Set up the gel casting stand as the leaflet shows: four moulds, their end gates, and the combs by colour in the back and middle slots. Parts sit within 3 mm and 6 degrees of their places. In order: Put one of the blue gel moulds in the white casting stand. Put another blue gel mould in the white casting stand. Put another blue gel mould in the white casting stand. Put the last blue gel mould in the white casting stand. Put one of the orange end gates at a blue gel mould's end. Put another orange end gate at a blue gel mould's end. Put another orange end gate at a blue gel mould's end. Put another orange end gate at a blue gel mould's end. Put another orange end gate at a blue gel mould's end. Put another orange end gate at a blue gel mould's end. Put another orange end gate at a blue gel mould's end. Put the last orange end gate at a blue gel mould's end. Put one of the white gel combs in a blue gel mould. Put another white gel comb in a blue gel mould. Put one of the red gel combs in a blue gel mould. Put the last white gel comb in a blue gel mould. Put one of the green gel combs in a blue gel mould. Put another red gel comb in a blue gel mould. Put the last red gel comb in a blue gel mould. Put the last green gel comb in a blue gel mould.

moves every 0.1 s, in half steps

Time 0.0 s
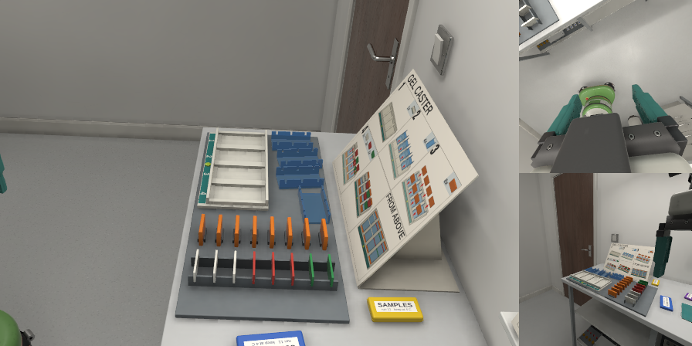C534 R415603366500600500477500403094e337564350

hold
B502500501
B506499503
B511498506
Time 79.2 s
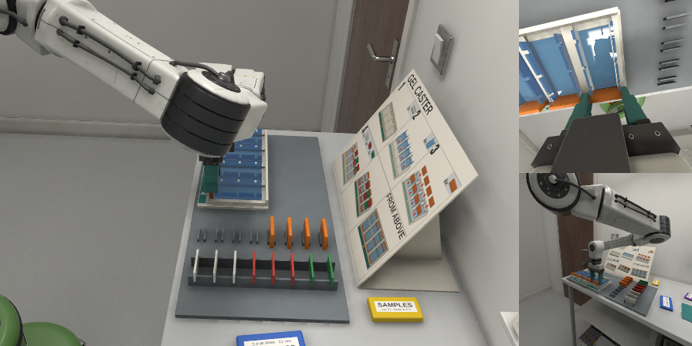C534 R480664474500600499501499400055e485580396

R500502498504500501500
hold
hold
R498500500500500500510
R498500500500500500509
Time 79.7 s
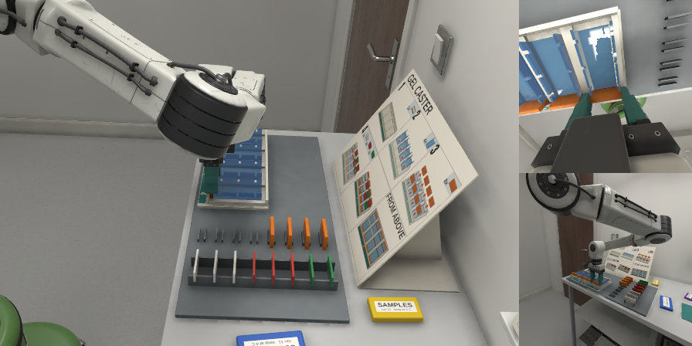C534 R480664474499600500501500400055e484580395

hold
R500500500
hold
hold
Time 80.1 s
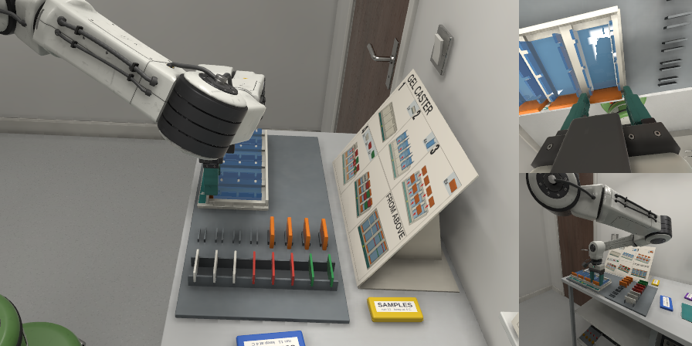C534 R480665474499600500501500400064e484580395

hold
hold
R500474500
R503454497500500500506
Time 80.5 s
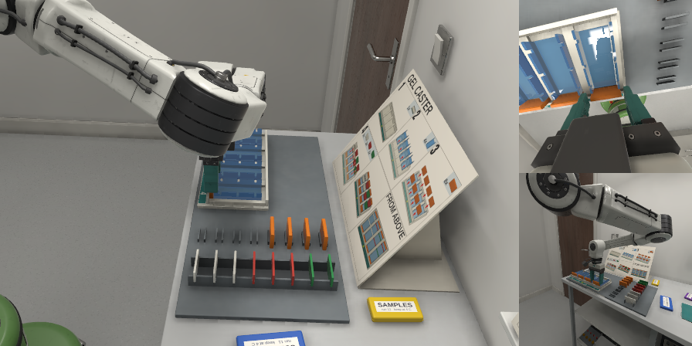C534 R480661474499600500501500400064e484579395

R517460482
R536480464
R556494442e467478450
R573498426500500498500e460476446
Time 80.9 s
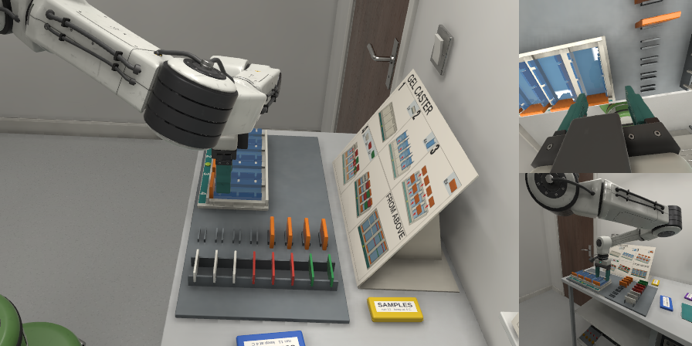C534 R489657465499600500501500400070e481573389

R579500419e460476448
R579500417e465478460
R579502419e469486467
R576508422e473496475
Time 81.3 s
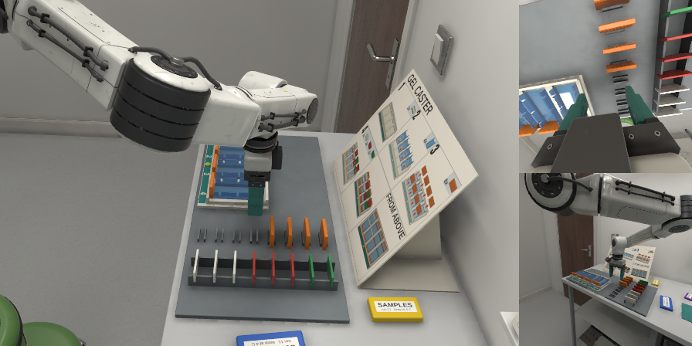C534 R505658448500600500502500400070e474568379

R559520439
R539530460499500498500
R517524482
hold
